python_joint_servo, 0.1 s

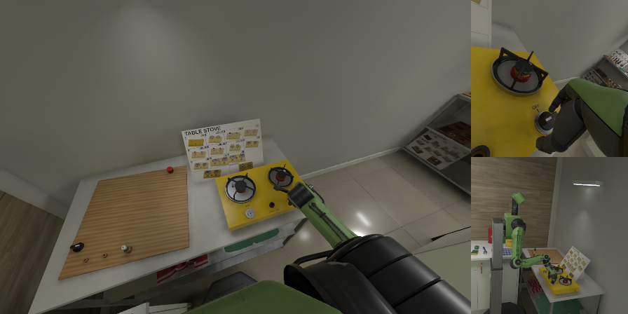R joints -16 37 118 -85 72, 370 -386 947, 0 0 -100, 56 -83 0, 32, tips 15 14 125, 15 79 125, 7 44 74, -10 40 66. Torso joints 860. Base. Head -18 48. Camera 125 -24 1614, 64 -21 -74, -31 -95 0
arm.servo_j([-0.288, 0.641, 2.062, -1.477, 1.257])
arm.gripper.move(0.032)
arm.move_thumb(0.015, 0.014, 0.125)
arm.move_index(0.015, 0.079, 0.125)
arm.move_middle(0.007, 0.044, 0.074)
arm.move_ring(-0.010, 0.040, 0.066)
torso.move(0.860)
base.move(0.000, 0.000, 0.000)
head.move(-0.315, 0.838)

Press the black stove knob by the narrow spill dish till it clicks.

arm.servo_j([-0.303, 0.657, 2.068, -1.502, 1.315])
arm.move_index(0.015, 0.080, 0.125)
